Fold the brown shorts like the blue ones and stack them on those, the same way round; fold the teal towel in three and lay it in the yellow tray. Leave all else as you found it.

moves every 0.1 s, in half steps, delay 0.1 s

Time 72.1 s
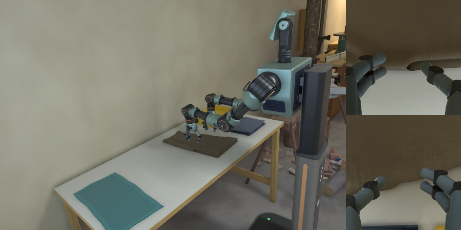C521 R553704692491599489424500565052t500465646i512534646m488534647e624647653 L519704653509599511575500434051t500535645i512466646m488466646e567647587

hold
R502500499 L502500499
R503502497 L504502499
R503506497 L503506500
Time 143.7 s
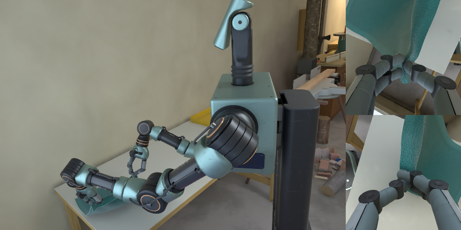C521 R439670513466591475412479542000t500504641i512499644m488516645e530649506 L402671471498590543589521459000t500509646i512493648m488494645e477629418

R462434508503494513500 L479432494505494509500
R462432508503494513500 L481430495506492511500
R464432507502494512500 L482428494506492511500
R464434507502496512500 L482430494506494511500
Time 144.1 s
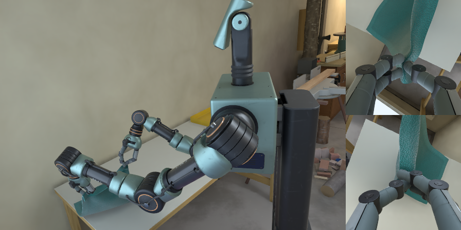C521 R430656514460588476412470538000t500504641i512499644m488516645e522644509 L397657470489588546589529465000t500509645i512493648m488494645e476628417

R463432505503496513500 L481428495506494511500
R463432505503498513500 L482432494505494512500
R464432504503498513500 L482430494505494512500
R464432504503498513500 L482428494505494512500
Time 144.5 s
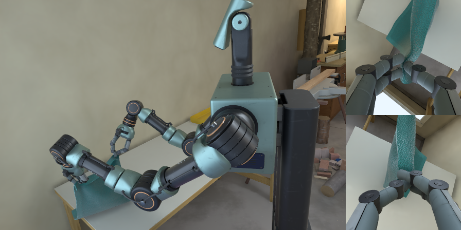C521 R421642516453585476414462535000t500505641i512499644m488516645e514638511 L392642469480585549588538470000t500509645i512493648m488494645e474625417

R464432504503498513500 L482428494505492512500
R464432504503500513500 L485430494503492513500
R464432504505500512500 L485430494503494513500
R464430504505500512500 L483428496505494512500
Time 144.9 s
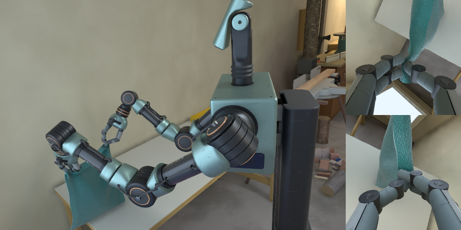C521 R413628517445581478418453533000t500505641i512499644m488516645e506631513 L388627468470581550585546476000t500505644i512505643m488493645e471621417

R466432502503500513500 L485432494505494512500t500472481i500514491
R466432502503498513500 L486430496505494512500
R466436502505498512500 L486432496505494512500
R471442503503500510500 L489438496503494510500
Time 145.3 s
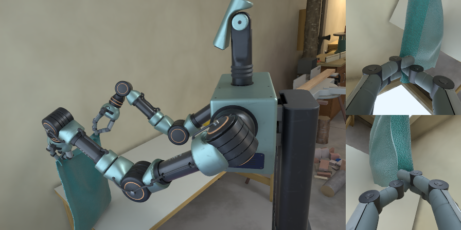C521 R404614518439576479422446531000t500505641i512499644m488516645e499623514 L384613467461577551582554481000t500505644i512508642m488493645e467617418

R476450502502500509500 L492448496502496509500
R480458501502500509500 L493458498504496507500
R486466501501500507500 L495466497502498506500
R493478501501500504500 L499478498501498504500
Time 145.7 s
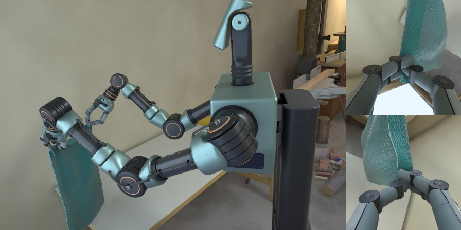C521 R399604518434573481425441530000t500505641i512499644m488516645e495616515 L381603467455573551579559485000t500505644i512508642m488493645e465612418

R497484500 L502484499
L503492500501500502500
R502496499
hold
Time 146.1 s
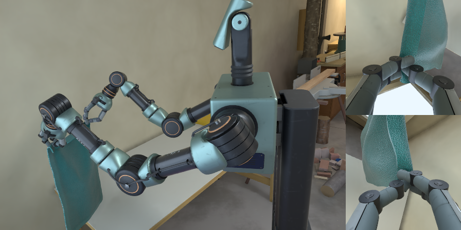C521 R397602518433572481426440530000t500505641i512499644m488516645e494614516 L380600467454572551578561486000t500505644i512508642m488493645e464611418

hold
hold
hold
hold
